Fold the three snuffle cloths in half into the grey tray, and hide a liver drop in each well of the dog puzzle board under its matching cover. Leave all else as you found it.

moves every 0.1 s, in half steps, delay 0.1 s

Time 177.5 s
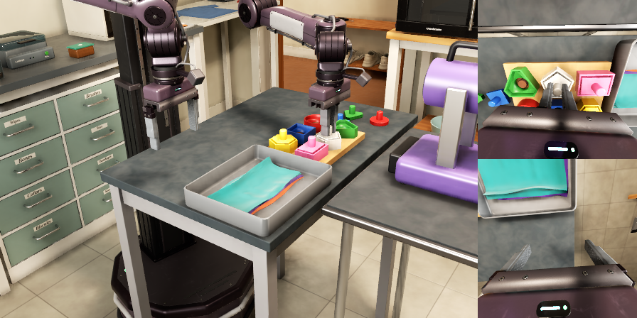C527 R461614497500600500438500422110e392520491 L551632533500600500430500429017e511567610

L498502502500500500523
hold
hold
hold
hold
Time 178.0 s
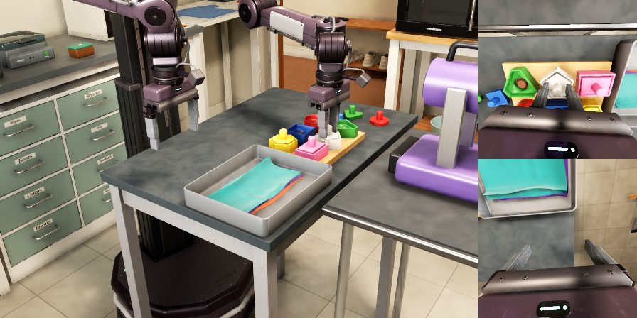C527 R461614496500600500438500422110e392520491 L551632533500600500430500429040e511567610

hold
L500498504
hold
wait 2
L498486502
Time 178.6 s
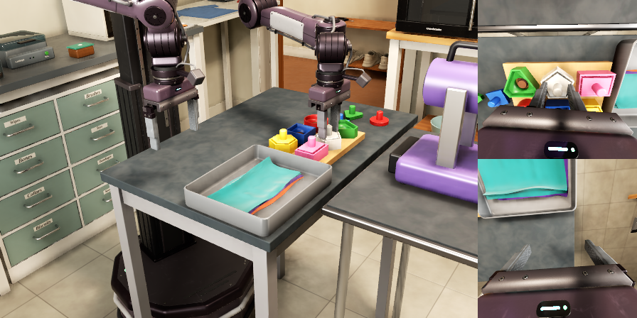C527 R461614497500600500438500422110e392520491 L551632533500600500430500429040e511567610

L498476502
L498474502
L500476502
L502478506
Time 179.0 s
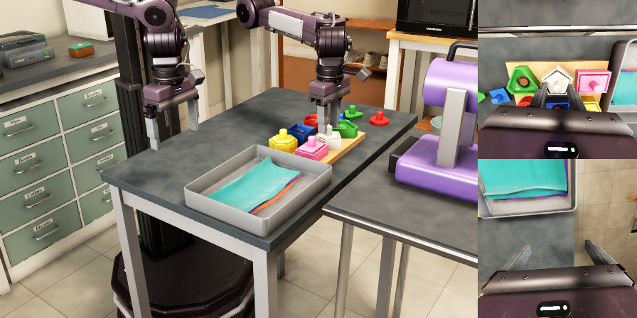C527 R461614497500600500438500422110e392520491 L551628533500600500430500429040e509568609

L505480514
L507482526500498500500
L512484535500494500500
L514486543498494500500e488504505
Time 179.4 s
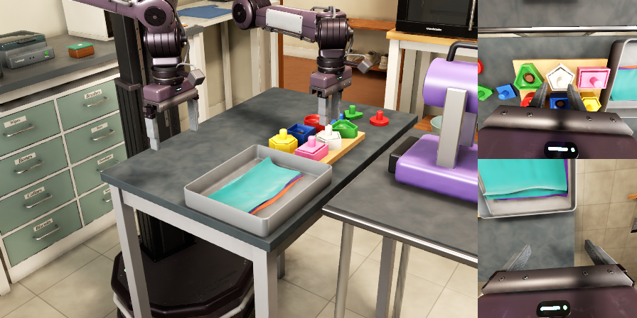C527 R461614496500600500438500422110e392520491 L552624536500600500430500428040e506568609

L516488551500494500500
L519492557500492500500
L521494559500492500500
L521494561500492500500
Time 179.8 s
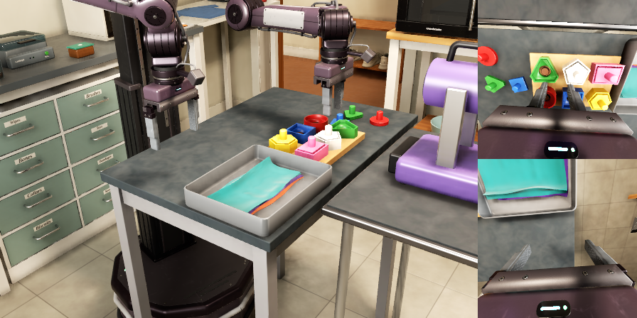C527 R461614497500600500438500421110e392520491 L555622546500600499434500424040e501570611

L521498563500492500500
L521504563500492500500
L521508561500492500500
L521510557500492500500
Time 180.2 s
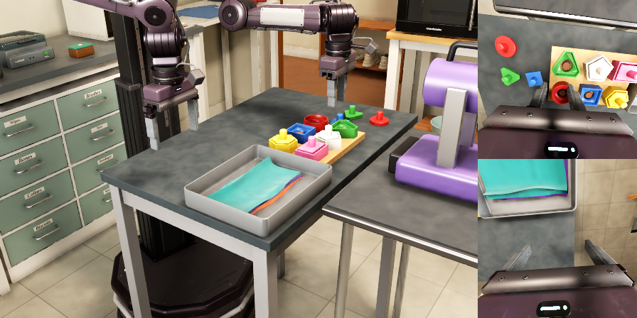C527 R461614497500600500438500422110e392520491 L560622560500600499439499421040e497571615

L519514553502492500500
L516520545502494500500
L512526537500494500500
L509534528
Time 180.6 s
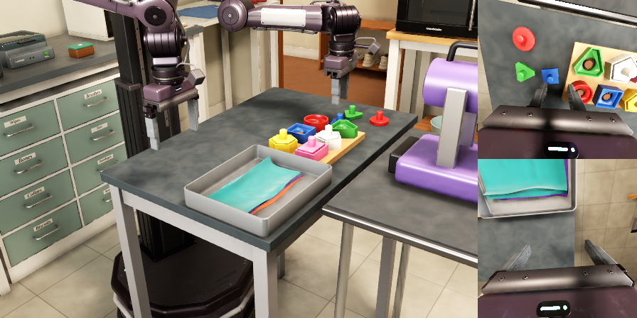C527 R461614497500600500438500421110e392520491 L565625571500600500444500417040e496572619

L505540518
L502542508
L498542504
L498536502
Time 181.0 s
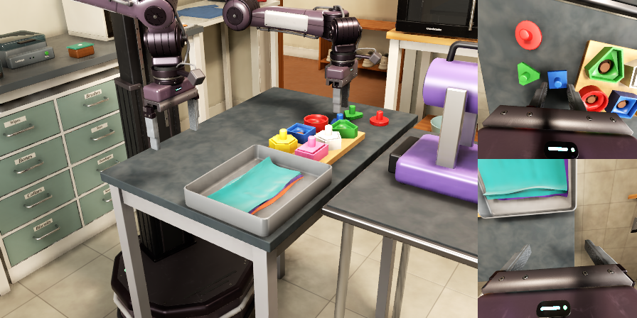C527 R461614497500600500438500421110e392520491 L566634575500600500445500416040e500572627

L498528502
L498518502
L498508500
L500502500
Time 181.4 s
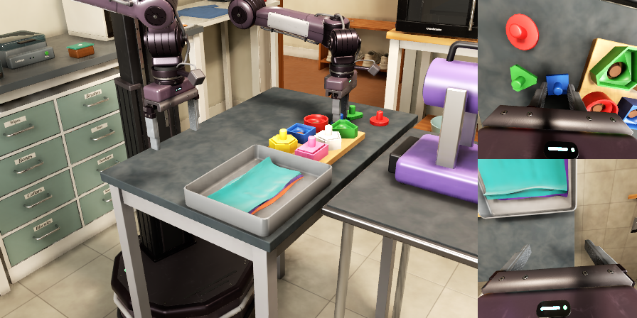C527 R461614497500600500438500422110e392520491 L566641575500600500445500416040e504571632

hold
hold
L498498502
L498498502500500500497
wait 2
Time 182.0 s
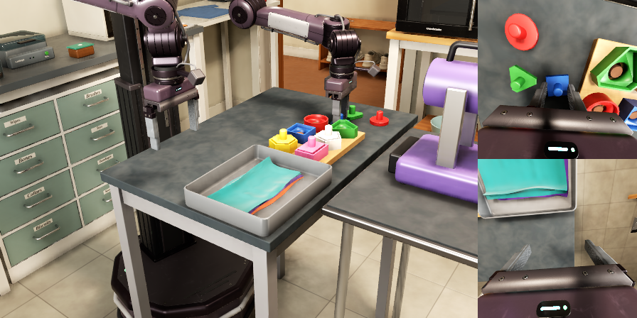C527 R461614497500600500438500422110e392520491 L566641575500600500445500416040e504571632

L498500502500500500497
hold
L500498502500500500497
hold
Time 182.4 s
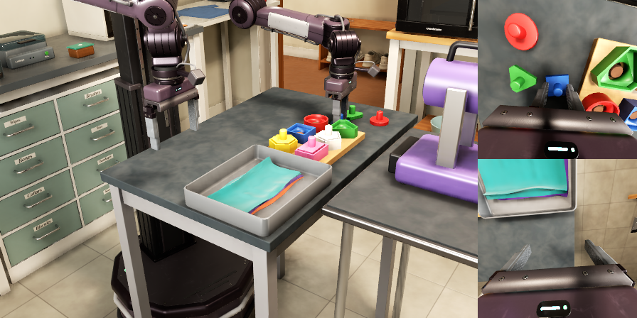C527 R461614497500600500438500422110e392520491 L566641575500600500445500416032e504571632

L498498500500500500497
hold
L498498502498500500497
hold
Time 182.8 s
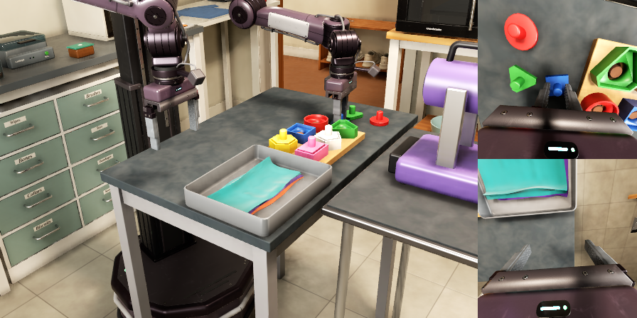C527 R461614497500600500438500422110e392520491 L566641575500600500445500416026e504571632

L500500502500500500497
hold
L500498500500500498497
hold
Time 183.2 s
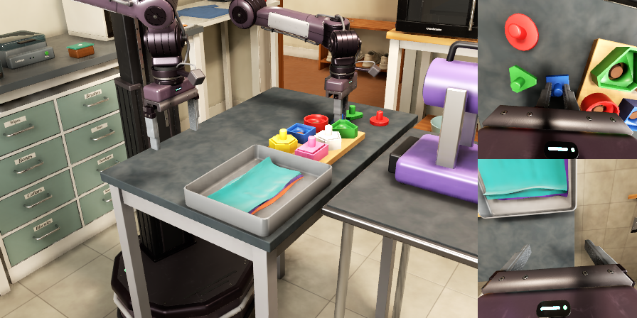C527 R461614497500600500438500421110e392520491 L566641575500600500445500416020e504571632

L498498502500500500497
hold
L498498502500500500497
hold
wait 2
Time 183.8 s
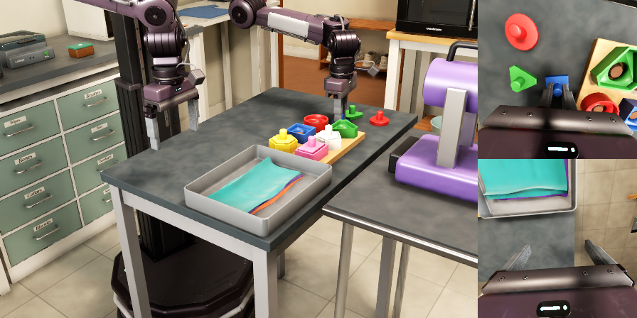C527 R461614497500600500438500422110e392520491 L566641575500600500445500416017e504571632

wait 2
L500484502
L500470502
L498464500
L498466500
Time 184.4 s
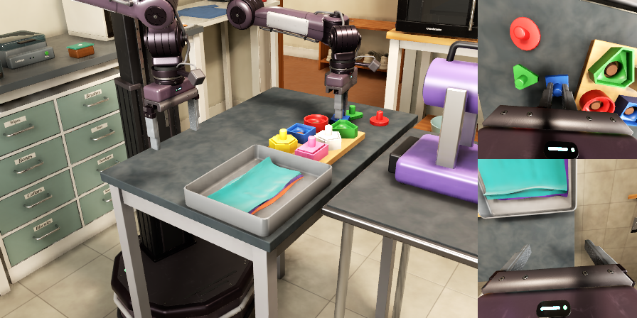C527 R461614497500600500438500422110e392520491 L566637575500600500445500416017e502572630

L500468502
L498472502
L496476498
L492478494
